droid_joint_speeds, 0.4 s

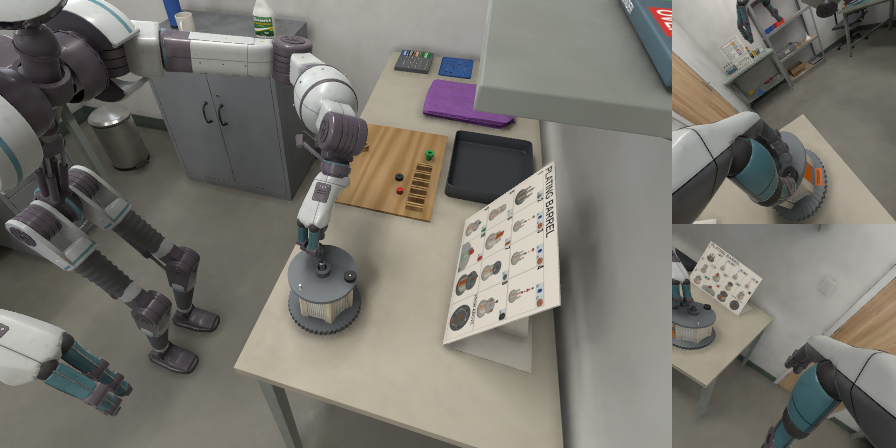R joints 26 66 36 129 72 -98 23, 516 -496 340, 0 0 -100, 100 0 0, 119, tips 21 -14 152, 30 130 154, 6 130 155. L joints 105 31 -80 93 102 -65 -38, 707 -45 167, -1 1 -100, 8 100 1, 22, tips 22 -37 153, 34 -80 154, 8 -79 154. Torso joints 444. Base. Camera 915 -585 844, -20 65 -73, 96 27 -2

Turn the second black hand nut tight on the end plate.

[0.01, 0.01, 0.00, 0.00, 0.00, 0.00, 0.00, 0.00, 0.000, 0.000, 0.000, 0.000, 0.000, 0.000, 0.000, 0.000, 0.000, 0.09, 0.16, -0.13, 0.48, -1.04, 0.27, 1.95, 0.74, -0.001, 0.006, 0.000, 0.000, -0.004, 0.000, 0.000, -0.005, 0.000, -0.002, 0.000, 0.000, 0.000]
